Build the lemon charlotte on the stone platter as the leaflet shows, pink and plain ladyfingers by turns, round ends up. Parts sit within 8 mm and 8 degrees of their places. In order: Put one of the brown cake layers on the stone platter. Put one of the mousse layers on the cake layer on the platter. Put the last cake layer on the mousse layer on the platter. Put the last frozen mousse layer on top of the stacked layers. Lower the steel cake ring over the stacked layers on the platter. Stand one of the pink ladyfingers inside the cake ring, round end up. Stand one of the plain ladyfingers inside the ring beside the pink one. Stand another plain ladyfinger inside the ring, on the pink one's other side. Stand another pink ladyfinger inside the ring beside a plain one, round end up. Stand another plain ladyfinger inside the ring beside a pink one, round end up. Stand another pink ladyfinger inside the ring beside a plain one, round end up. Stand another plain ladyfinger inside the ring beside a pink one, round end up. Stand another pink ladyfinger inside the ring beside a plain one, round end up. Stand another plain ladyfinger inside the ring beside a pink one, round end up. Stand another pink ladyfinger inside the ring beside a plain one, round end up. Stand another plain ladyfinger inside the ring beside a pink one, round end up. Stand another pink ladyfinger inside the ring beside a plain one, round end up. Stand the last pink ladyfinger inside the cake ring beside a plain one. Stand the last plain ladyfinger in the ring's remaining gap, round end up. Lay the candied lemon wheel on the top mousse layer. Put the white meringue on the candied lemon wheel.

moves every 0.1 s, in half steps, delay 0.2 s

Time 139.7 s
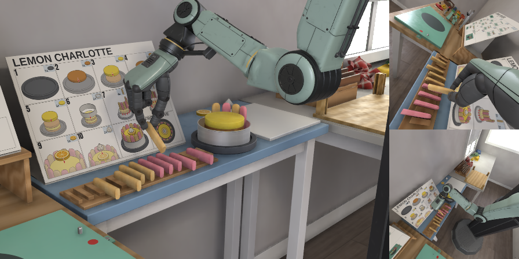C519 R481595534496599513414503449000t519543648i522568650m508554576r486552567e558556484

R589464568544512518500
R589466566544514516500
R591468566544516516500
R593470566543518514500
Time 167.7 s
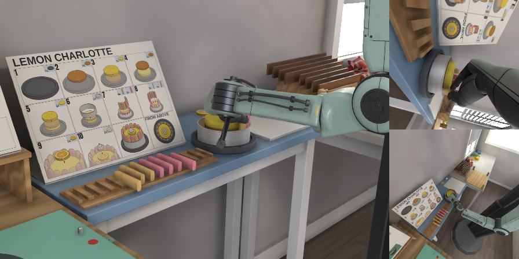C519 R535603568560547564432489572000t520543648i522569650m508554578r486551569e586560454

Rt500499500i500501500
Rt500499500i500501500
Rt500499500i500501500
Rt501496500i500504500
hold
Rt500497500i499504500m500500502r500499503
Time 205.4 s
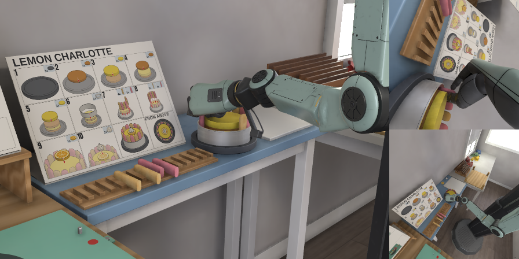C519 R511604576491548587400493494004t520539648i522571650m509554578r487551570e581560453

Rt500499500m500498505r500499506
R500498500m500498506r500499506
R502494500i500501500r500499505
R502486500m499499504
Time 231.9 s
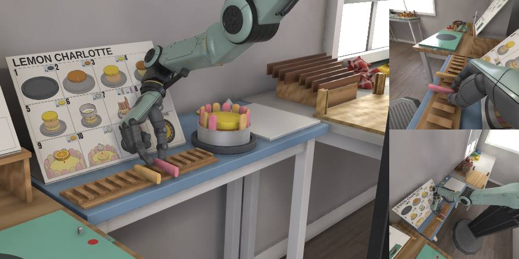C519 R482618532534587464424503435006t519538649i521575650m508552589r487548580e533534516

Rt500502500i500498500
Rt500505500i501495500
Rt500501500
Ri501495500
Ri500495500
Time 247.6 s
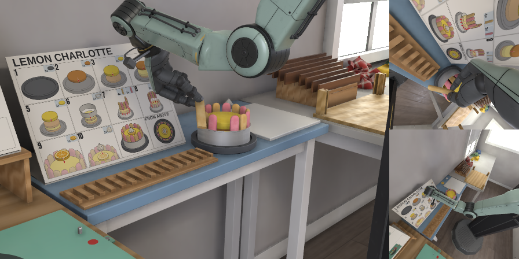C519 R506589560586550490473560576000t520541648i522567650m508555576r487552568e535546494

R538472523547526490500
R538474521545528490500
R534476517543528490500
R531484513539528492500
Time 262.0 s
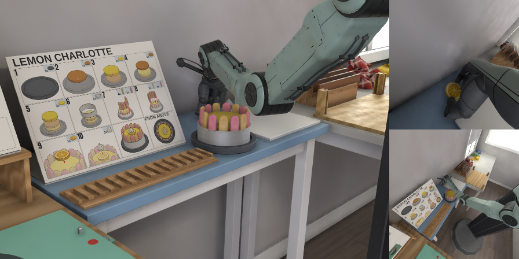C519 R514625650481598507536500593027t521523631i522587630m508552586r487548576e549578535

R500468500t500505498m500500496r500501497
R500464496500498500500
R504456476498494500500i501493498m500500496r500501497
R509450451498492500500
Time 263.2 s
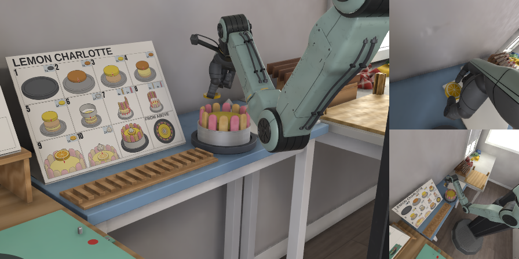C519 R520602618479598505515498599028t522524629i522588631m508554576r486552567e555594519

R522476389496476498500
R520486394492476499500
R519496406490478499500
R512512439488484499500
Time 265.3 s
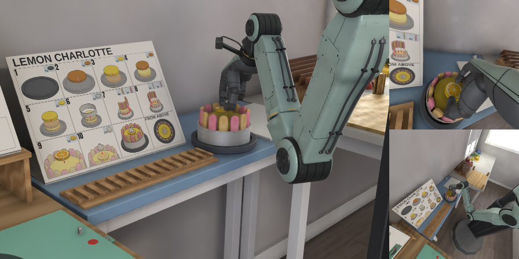C519 R526603581481597488487510599028t522524629i522588631m508554576r486552567e564605502

R500508500
hold
hold
hold
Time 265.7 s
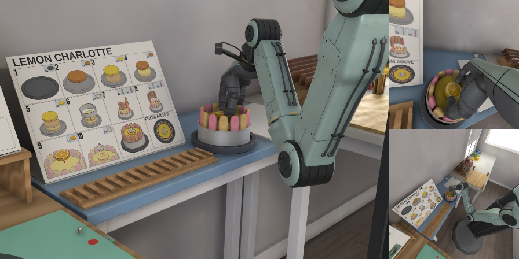C519 R526605581481597488487510599028t522524629i522588631m508554576r486552567e565606499

Rt499502499i500496499
Rt499500500i500499500
Rt500499500i500501500
Ri501500500
R500498500
R500496500t500501500i500500499m500499506r500498505
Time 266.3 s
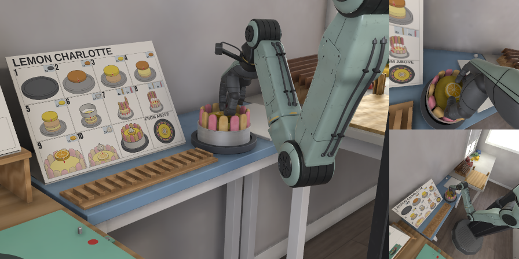C519 R526605581481597488487510599028t522524629i522588631m508554576r486552567e565606499

R500496500m500498509r500498506
R500494500m500498509r500499506
R500490498504500502500t500501499m500500507r500499506
R502482498508500501500i500499500m500501505r500499506
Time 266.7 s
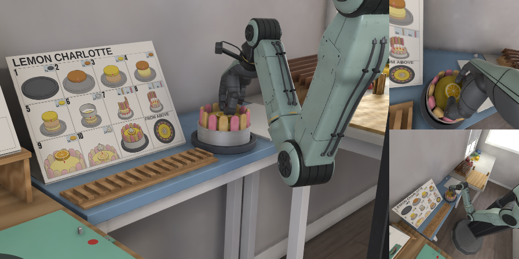C519 R526605581481597488487510599027t522524629i523588630m508552581r487550571e565606500

R502472496512502501500r500498505
R500462496514504503500
R500462518510506503500
R503472556504510504500
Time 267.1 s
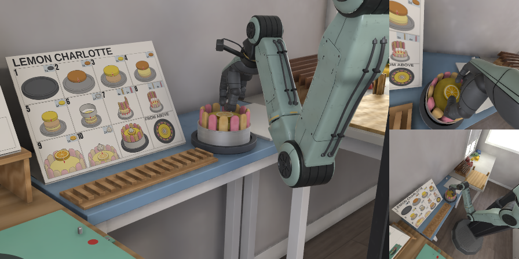C519 R526601581480598494488504599026t522525629i522587630m508553589r487549579e565607499

R505488592500516504500
R507508616498522504500
R508518626501524506500
R508522626503524506500
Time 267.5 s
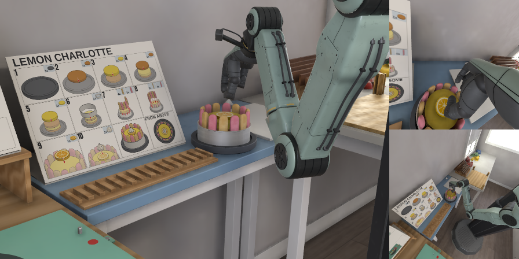C519 R527595592477597500496499600026t522525628i522587630m508553589r487548580e563603507

R508522624503524506500
R507524622503524506500
R509526618505522506500
R508524610505520506500
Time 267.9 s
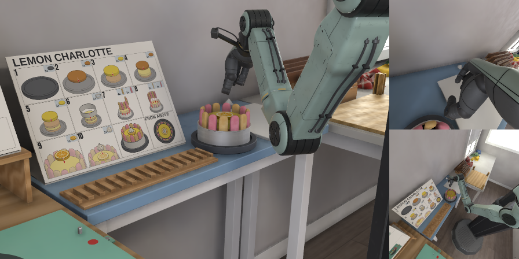C519 R528599620474596502513501599026t522525628i522587630m508553589r487548580e562595520

R508522604505520506500
R507522596505520506500
R506522586506518503500
R505522580506516503500
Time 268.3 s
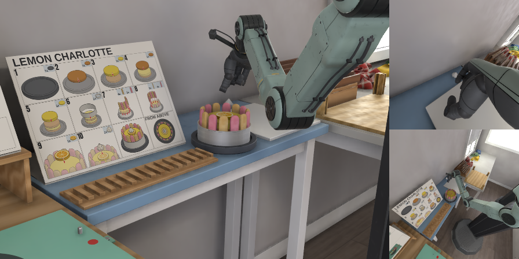C519 R530605645470595507527502596026t522525628i522587630m508553589r487548580e560584533

R504522568504514504500
R505522558504512504500
R505524552504510502500
R504528538504508502500
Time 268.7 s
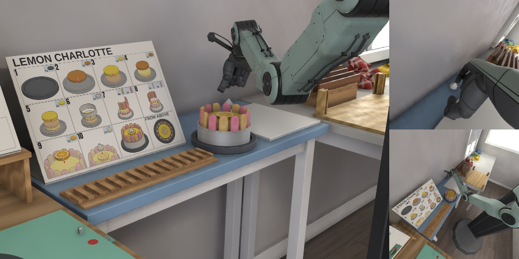C519 R531609662468594512538501592026t522525628i522587630m508553589r487548580e559572543

R502532520
R501524506
R500510500
hold
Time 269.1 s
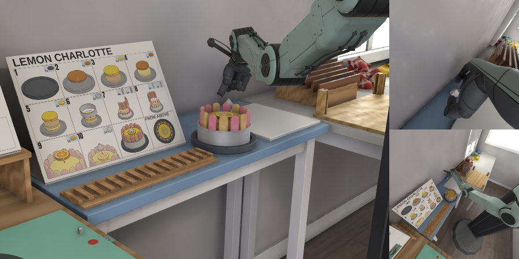C519 R532615671468594515543501590026t522525628i522587630m508553589r487548580e559564549

hold
R507522507
R518544516
R518546516500502500500
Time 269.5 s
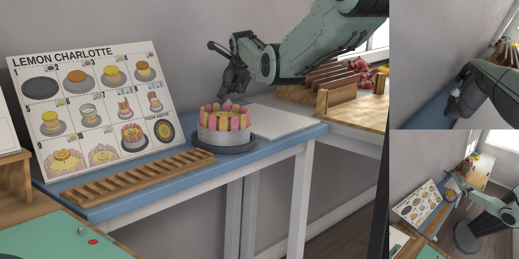C519 R532617671468593515543500590026t522525628i522587630m508553589r487548580e559564549

R511534509
R504520502
hold
R500500500
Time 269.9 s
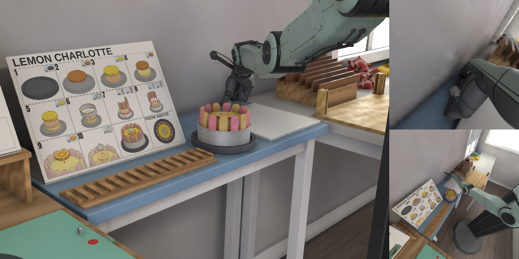C519 R535626674468593515543500590026t522525628i522587630m508553589r487548580e559557553

hold
hold
Rt500503500i500497500
Rt500505500i500495500
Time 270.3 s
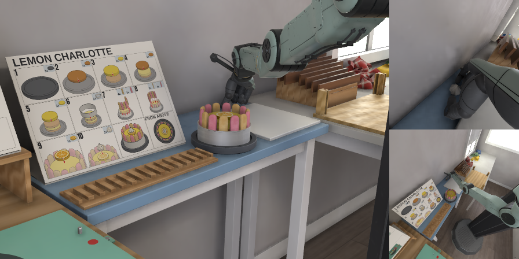C519 R535627674468593516544500590026t522525628i522587630m508553589r487548580e559556553

Ri500495500
Rt500503500i500495500
Rt500502500i500495500
Rt500502500i501495500
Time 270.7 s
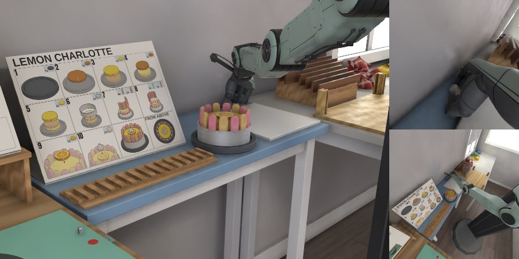C519 R535627674468593516544500590019t522529629i523582630m508553589r487548580e559556553

Rt500503500i501495500
Rt500501500i500499500
Rt500501499i500499499m500500499r500501499
Rt500502499i500497498m500500496r500500496
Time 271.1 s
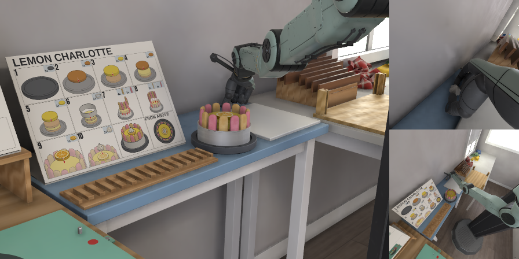C519 R535627674468593516544500590014t522532629i524577631m508553589r487548580e559556553

R500498500
R500494500t500503499i500496499m500500496r500500496
R500486500m500500496r500500497
R500478498m500500496r500500497
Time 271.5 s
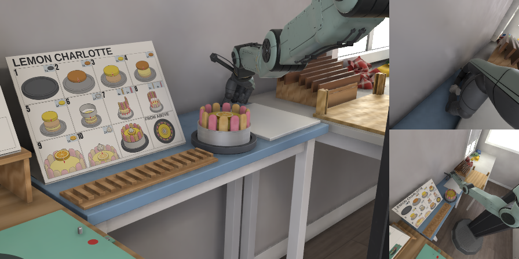C519 R535626674468593516544500590013t522532628i523577630m508553585r487548576e559556553

R500472498m500500496r500501497
R500468498m500500496r500501497
R499464492
R498464480i501495498r500501498
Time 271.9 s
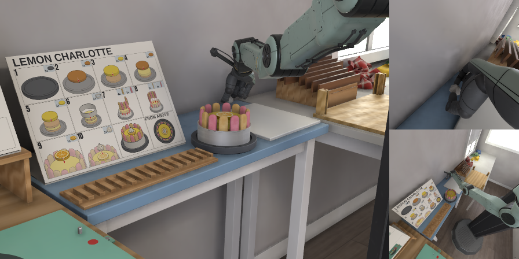C519 R535621674468593516544500590012t522533628i523577631m508553580r487549572e560559552

R497470466498498500500
R494474454
R493478444500498498500
R492482438500496498500
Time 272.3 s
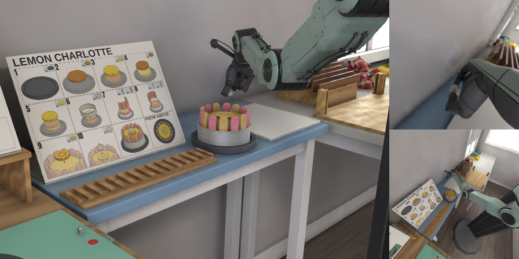C519 R535614669468593515543500590012t522533628i524577630m508553578r486550570e560567547

R491480430
R491478425498498500500
R490480419496496498500
R490478411
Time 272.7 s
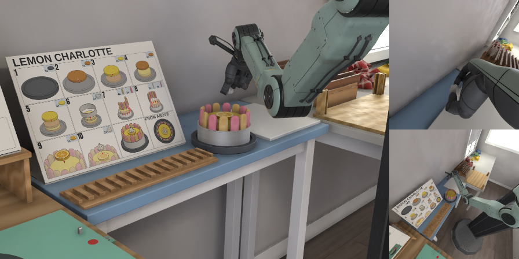C519 R533609654469594516542499591012t522533628i524577630m508553578r486550569e560580537

R489476401498496498500
R490474392498496498500
R489472385498496498500
R487472383496494498500
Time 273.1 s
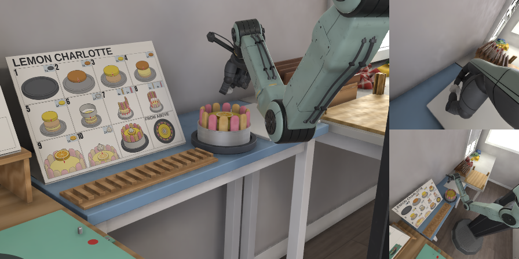C519 R531604634470594515540499592012t522533628i524577630m508553578r486550569e560591525

R487476383496494498500
R487476383496496498500
R487478381494496499500
R487484387494494499500
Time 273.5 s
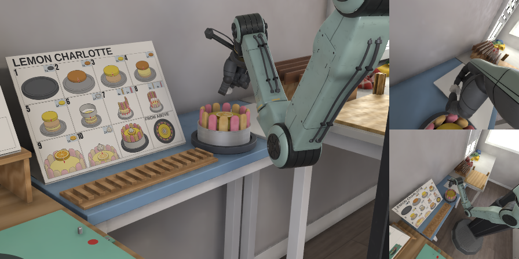C519 R528598608470594514538498593012t522533628i524577630m508553578r486550569e560601511

R490494396492492499500
R493508428490494501500
R495522464488494501500
R497522488490496501500
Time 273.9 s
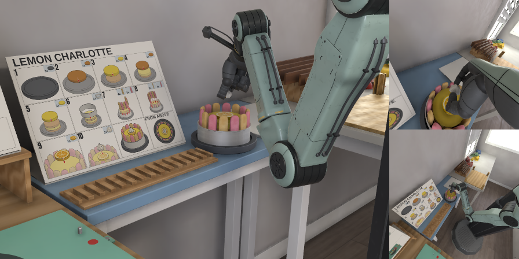C519 R526595584470595510534501594012t522533628i524577630m508553578r486550569e560606499

hold
hold
hold
R502512502498506500500
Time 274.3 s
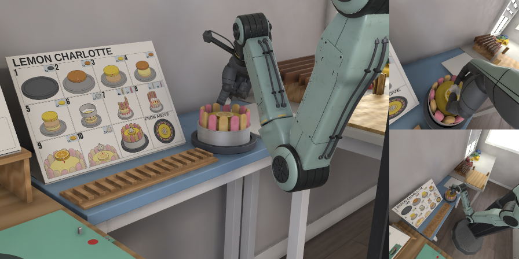C519 R525598581469595505533505594012t522533628i524577630m508553578r486550569e561607496

R502524502498510500500
R500530500500508500500
R500526500
R500520498
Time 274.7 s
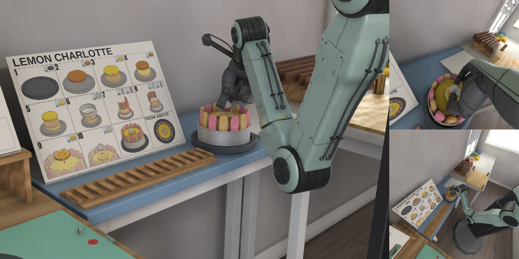C519 R526601582469595506537506593012t522533628i524577630m508553578r486550569e561608495

R500514500
R500508500
hold
hold
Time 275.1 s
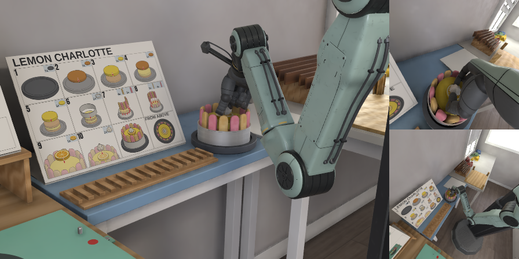C519 R526605582469595506537506593012t522533628i524577630m508553578r486550569e563609492

Ri500497499r500501500
Rt500501500i500499500r500501500
Rt500499500i500501500r500499500
Rr500499500
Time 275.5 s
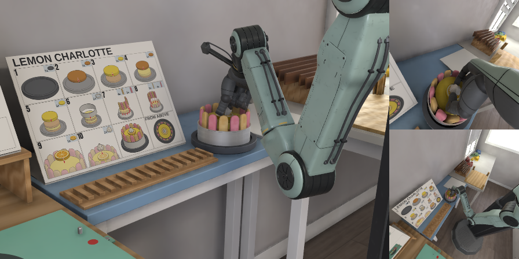C519 R526606582469595506537506593012t522533628i523577630m508553578r486551569e563609491

Rt500499500
Rt500499500i500501500
Rt500497500i500502500
Rt500497500i500503500
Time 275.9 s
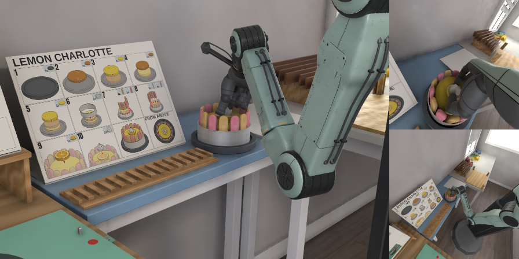C519 R526606582469595506537506593014t522532629i523578630m508553578r486550569e563609491

Rm500500501r500500501
Rt500501500m500499506r500499505
Rm500500507r500499507
Rm500500507r500499507
